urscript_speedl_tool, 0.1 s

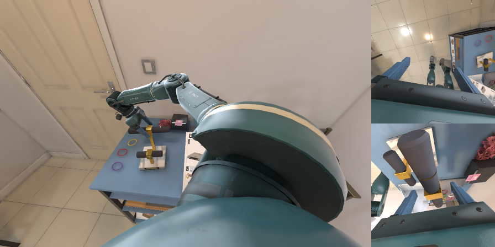R -197 444 490, 51 86 3, -6 0 100, 84. L -539 143 -18, 0 100 0, 51 0 86, 110. Base. Head -59 40. Camera 644, 0 64 77, 100 0 0

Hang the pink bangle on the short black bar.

speedl(in_tool([-0.006, 0.003, -0.089, 0.00, 0.00, 0.00]), a=5) # right
rq_move(60) # right
speedl(in_tool([0.000, 0.000, 0.000, 0.00, 0.00, 0.00]), a=5) # left
rq_move(0) # left
set_base([0.000, 0.000, 0.00])
set_head([0.00, 0.00])
